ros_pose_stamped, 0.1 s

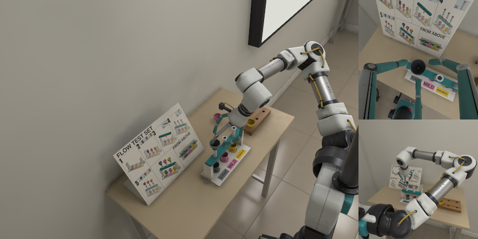R 491 -49 244, 47 20 -86, -14 -95 -29, 60, tips 0 -36 199, 32 18 200, -31 18 200. Base. Camera 107 629 1133, 47 -54 -69, -82 -57 -11
pose: {position: {x: 0.4907, y: -0.0492, z: 0.2440}, orientation: {x: -0.959, y: 0.103, z: -0.230, w: 0.127}}
gripper: {position: 0.0603}
thumb: {thumb_x: 0.0000, thumb_y: -0.0363, thumb_z: 0.1993}
index: {index_x: 0.0321, index_y: 0.0183, index_z: 0.1998}
middle: {middle_x: -0.0315, middle_y: 0.0183, middle_z: 0.1996}
base: {forward: 0.0000, left: 0.0000, turn_left: 0.000}

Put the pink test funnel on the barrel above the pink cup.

pose: {position: {x: 0.5062, y: -0.0945, z: 0.2598}, orientation: {x: -0.958, y: 0.132, z: -0.229, w: 0.114}}
gripper: {position: 0.0612}
index: {index_x: 0.0324, index_y: 0.0185, index_z: 0.1998}
middle: {middle_x: -0.0316, middle_y: 0.0186, middle_z: 0.1996}
base: {forward: 0.0000, left: 0.0001, turn_left: 0.000}
